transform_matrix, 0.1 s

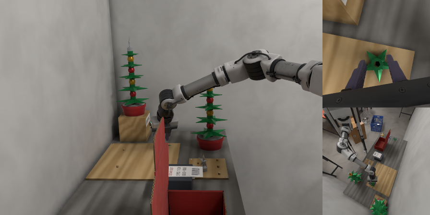R 967 43 41, 45 -19 -87, -39 -92 0, 44. Base. Camera -64 919 512, 74 -63 -24, -66 -75 -4
matrix: 0.800 -0.393 0.453 0.967 -0.344 -0.919 -0.191 0.043 0.491 -0.003 -0.871 0.041; gripper: 0.044
base: 0.000 0.000 0.000

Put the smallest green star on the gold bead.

matrix: 0.800 -0.393 0.453 0.967 -0.344 -0.920 -0.191 0.044 0.492 -0.003 -0.871 0.036
